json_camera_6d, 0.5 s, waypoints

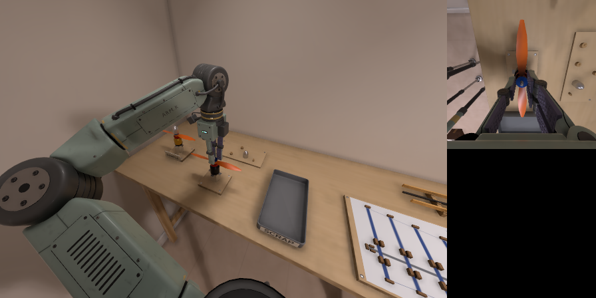R -33 27 515, 0 80 60, 45 -53 71, 20. Base. Head 18 37. Camera 462, 0 -79 -61
{"arm": {"position": [-0.033, 0.027, 0.515], "rotation": [-0.891, -0.274, 0.363, 0.455, -0.534, 0.713], "gripper": 0.020}, "base": [0.000, 0.000, 0.000], "head": [0.322, 0.652]}

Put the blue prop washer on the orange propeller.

{"arm": {"position": [-0.033, 0.028, 0.516], "rotation": [-0.890, -0.274, 0.364, 0.455, -0.540, 0.708], "gripper": 0.031}, "base": [0.001, 0.000, 0.001], "head": [0.322, 0.651]}
